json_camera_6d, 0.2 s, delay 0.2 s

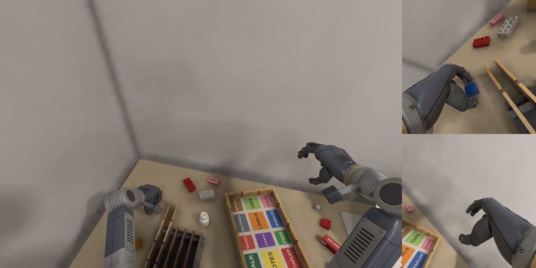R 315 98 573, -6 40 92, -13 -91 39, 59, tips 15 10 124, 24 83 125, 7 84 125, -10 40 66, -21 39 60. L -193 291 796, 0 76 65, -29 62 -73, 47, tips 15 -15 124, 24 -78 125, 7 -78 125, -10 -40 66, -21 -39 60. Base. Camera 760, 0 -76 -65
{"right": {"position": [0.315, 0.098, 0.573], "rotation": [-0.989, 0.096, -0.110, -0.132, -0.912, 0.388], "gripper": 0.059, "thumb": [0.015, 0.010, 0.124], "index": [0.024, 0.083, 0.125], "middle": [0.007, 0.084, 0.125], "ring": [-0.010, 0.040, 0.066], "little": [-0.021, 0.039, 0.060]}, "left": {"position": [-0.193, 0.291, 0.796], "rotation": [0.957, 0.190, -0.218, -0.289, 0.622, -0.728], "gripper": 0.047, "thumb": [0.015, -0.015, 0.124], "index": [0.024, -0.078, 0.125], "middle": [0.007, -0.078, 0.125], "ring": [-0.010, -0.040, 0.066], "little": [-0.021, -0.039, 0.060]}, "base": [0.000, 0.000, 0.000]}

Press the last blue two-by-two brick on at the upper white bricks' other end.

{"right": {"position": [0.316, 0.098, 0.572], "rotation": [-0.989, 0.097, -0.110, -0.132, -0.912, 0.388], "gripper": 0.058, "thumb": [0.015, 0.009, 0.124], "index": [0.024, 0.083, 0.125], "middle": [0.007, 0.084, 0.125], "ring": [-0.010, 0.041, 0.066], "little": [-0.021, 0.039, 0.060]}, "left": {"position": [-0.193, 0.292, 0.796], "rotation": [0.958, 0.190, -0.217, -0.288, 0.623, -0.728], "gripper": 0.039, "thumb": [0.015, -0.020, 0.124], "index": [0.024, -0.073, 0.125], "middle": [0.007, -0.074, 0.125], "ring": [-0.010, -0.040, 0.066], "little": [-0.021, -0.039, 0.059]}, "base": [0.000, 0.000, 0.000]}
